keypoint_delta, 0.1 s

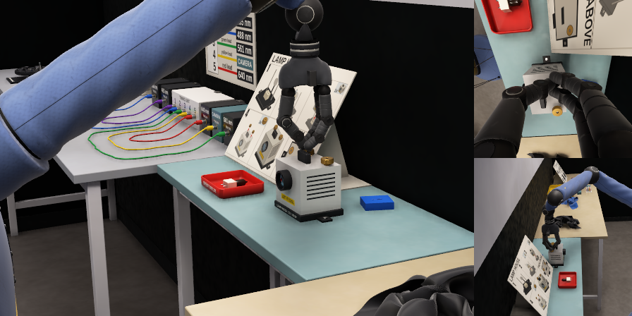R 133 386 1612, 1 100 0, 97 -1 25, 0, tips 0 -7 176, 15 2 176, -15 1 176. Base. Camera 525, -1 25 97, 100 3 0

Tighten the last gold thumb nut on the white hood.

R500505501500500501500500499t500519490i500490495m500489495 B500500500
